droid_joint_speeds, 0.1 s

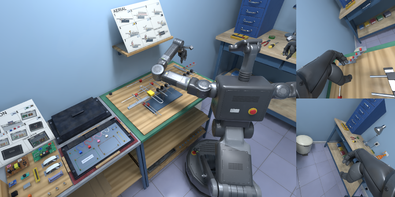R joints 152 81 -83 120 96 -105 44, 355 -364 1125, 10 -1 -99, 99 -10 10, 28, tips 15 25 124, 24 68 125, 7 68 125, -10 40 66, -21 39 60. L joints 112 69 -79 100 91 -75 12, 535 331 986, 0 0 -100, -93 36 0, 40, tips 15 -19 125, 24 -75 126, 6 -74 125, -10 -40 66, -21 -39 59. Torso joints 170. Base. Camera -838 427 1739, 74 13 -66, 12 -99 -6

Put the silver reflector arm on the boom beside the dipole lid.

[0.00, 0.00, 0.00, 0.00, 0.00, 0.00, 0.00, 0.71, 0.000, 0.000, 0.000, 0.000, 0.000, 0.000, 0.000, 0.000, 0.000, 0.000, 0.000, 0.000, 0.000, 0.000, 0.000, -0.27, -0.57, 0.00, -0.68, 0.07, 0.26, -0.61, 0.58, 0.000, 0.000, 0.000, 0.000, 0.000, 0.000, 0.000, 0.000, 0.000, 0.000, 0.000, 0.000, 0.000, 0.000, 0.000, 0.000, 0.000, 0.000, 0.00]
